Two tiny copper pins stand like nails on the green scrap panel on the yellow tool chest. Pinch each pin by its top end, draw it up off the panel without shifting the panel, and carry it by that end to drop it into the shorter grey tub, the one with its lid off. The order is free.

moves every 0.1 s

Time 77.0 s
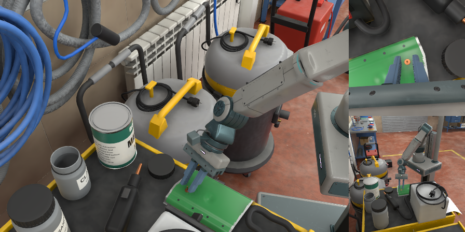C545 R508699381455581463437500577020e590586383

R500500500500500500480
hold
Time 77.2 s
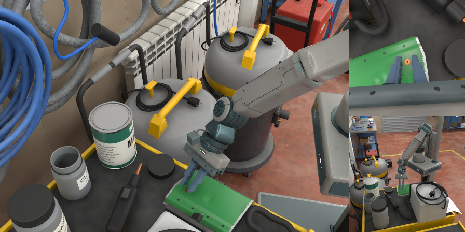C545 R508699381455581463437500577003e590586383

hold
hold
R500499500
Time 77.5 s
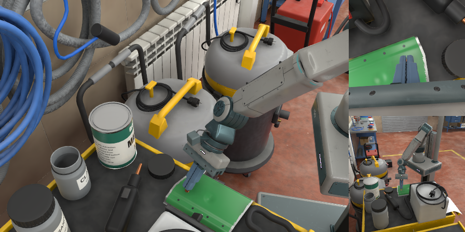C545 R508699381455581463437500577001e590586383

R500495500
R500490500
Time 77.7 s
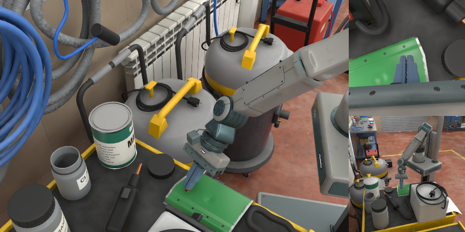C545 R508697381455581463437500577001e591585384

R500483500e509490505
R500478500e512488506
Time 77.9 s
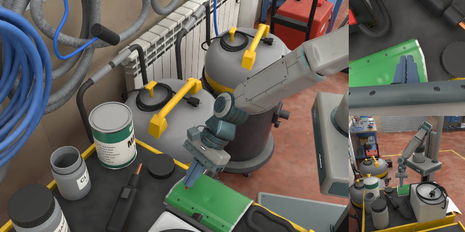C545 R508694381455581463437500577001e592583385

R500479500
R500483500
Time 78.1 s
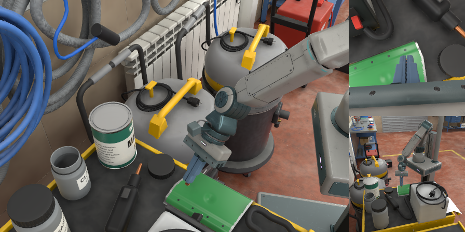C545 R508690381455581463437500577001e595581386

R500490501
hold
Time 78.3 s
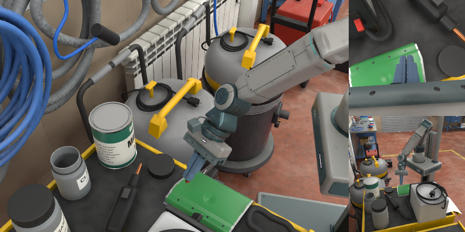C545 R508688381455581463437500577001e596579387

hold
hold
R491495501500501500500
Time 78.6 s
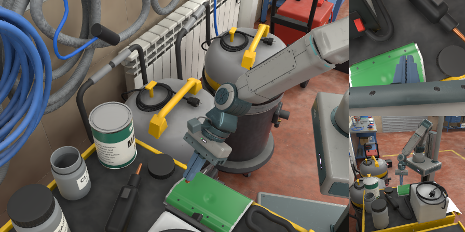C545 R508688381455581463437500577001e596579387

R481488501500502500500
R467480502500504500500
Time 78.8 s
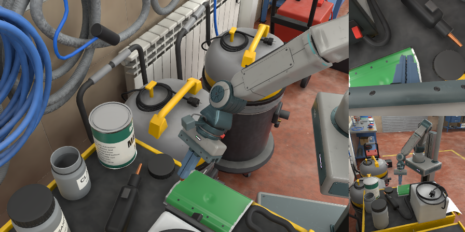C545 R503685382454581464438500579001e595579388

R458474503500506500500
R451471504500507501500e487512495
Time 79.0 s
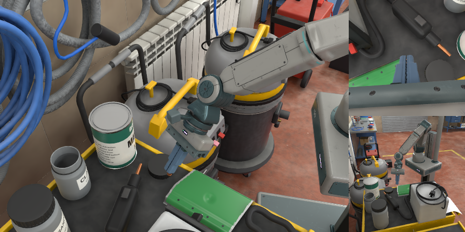C545 R494679382452581466442500581001e593580388

R449470505500507501500e483516493
R448472505500507501500e479520493
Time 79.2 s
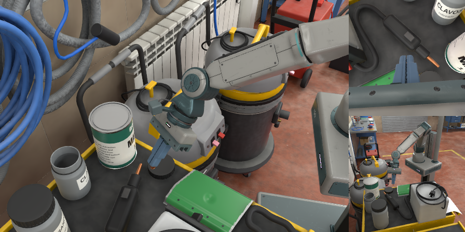C545 R484673383450581468446500584001e590584386

R446475506500507501500e474523496
R444480507500507501500e469529499
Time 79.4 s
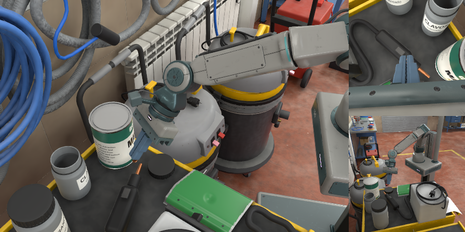C545 R473668385449581471450500586001e585588385

R443485507500507500500e464533503
R442491508499507501500e460538508
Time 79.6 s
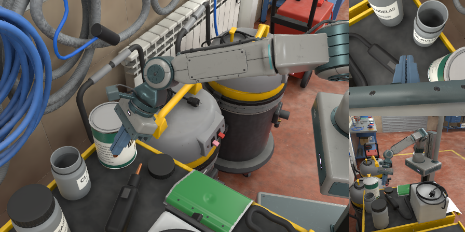C545 R461665386448581473454500589001e578595386

R441497510499507501500
R444504510499506501500
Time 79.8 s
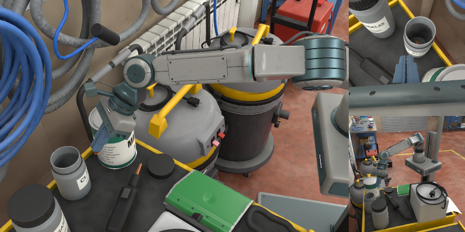C545 R449665388446581476458500591001e569604388

R450508508500505501500
R465512505
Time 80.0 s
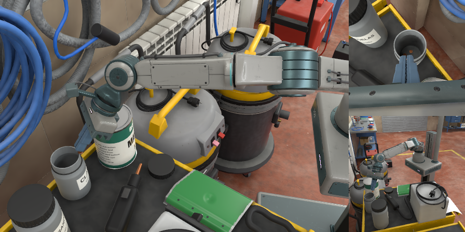C545 R440667390445581477461500592001e561613393

R479512503499502501500
R491508501499501501500
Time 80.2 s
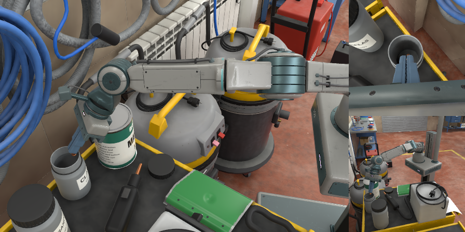C545 R436670391445580478462500593001e557618397

hold
hold
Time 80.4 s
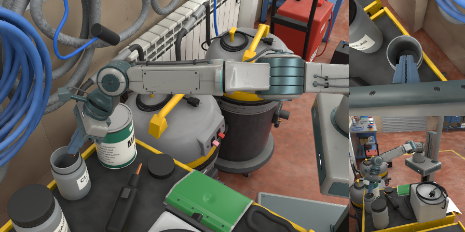C545 R436670390445580478462500593001e556619397

R500499499
hold
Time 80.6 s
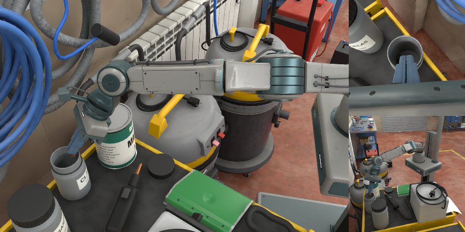C545 R436670390445580477462500593001e556619397

hold
R500500500500500500519
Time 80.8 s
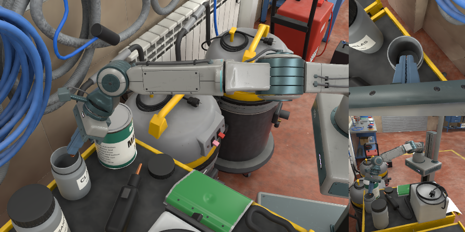C545 R436670390445580477462500593001e556619397

hold
hold
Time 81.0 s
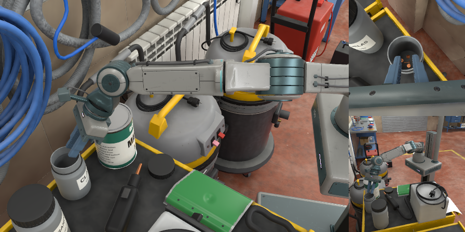C545 R436670390445580477462500593020e556619397

hold
hold
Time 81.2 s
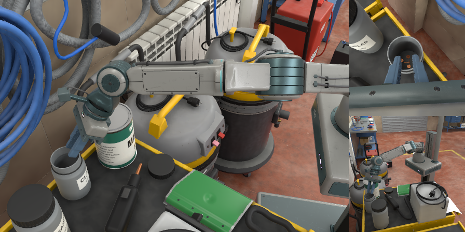C545 R436670390445580477462500593020e556619397

hold
hold
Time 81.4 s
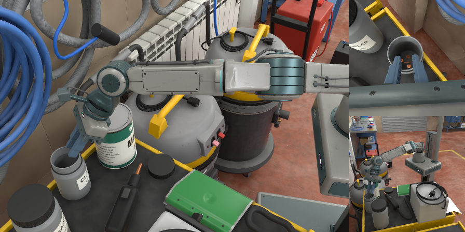C545 R436670390445580477462500593020e556619397

hold
R504490502
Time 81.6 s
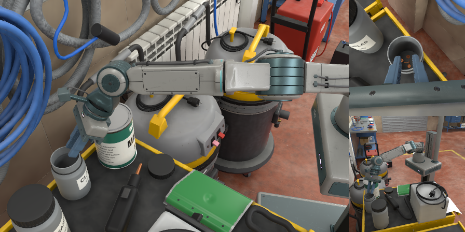C545 R436670390445580477462500593020e556619397

R510480505
R520467508
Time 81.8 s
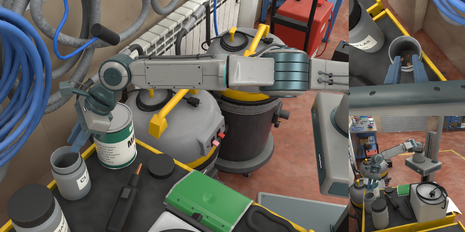C545 R439665391445580477462500593020e558616397

R527462511e525462490
R533461514e529459489
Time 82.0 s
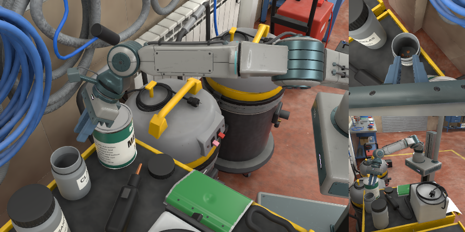C545 R444657394444580477462500593020e563608395

R535466515e531461491
R530475513
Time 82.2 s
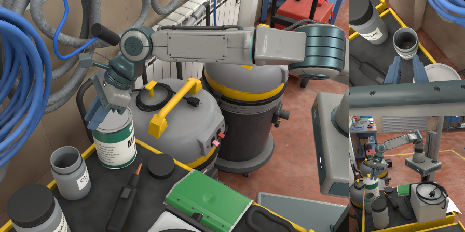C545 R452651397444580477462500593020e569600393

R521484509
R511493505
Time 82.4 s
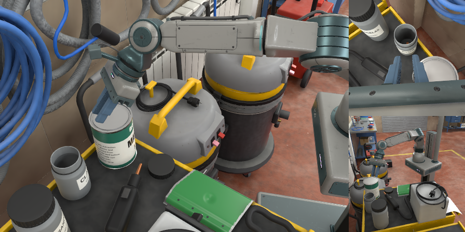C545 R455648398444580477462500593020e573595392

hold
hold
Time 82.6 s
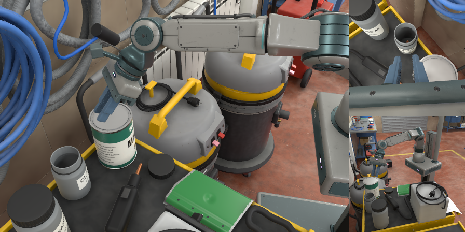C545 R456648398445580477462500593020e574594392

hold
hold
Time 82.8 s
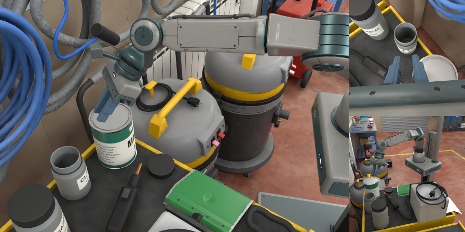C545 R456648398445580477462500593020e574594392

hold
hold
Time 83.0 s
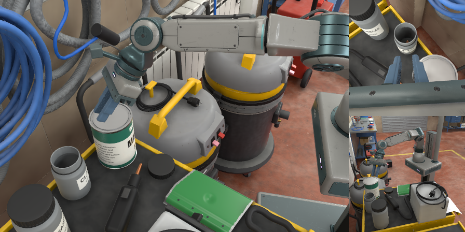C545 R456648398445580477462500593020e574594392

hold
hold
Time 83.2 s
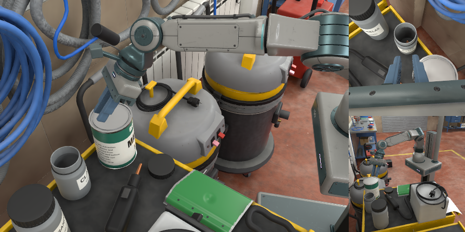C545 R456648398445580477462500593020e574594392

done
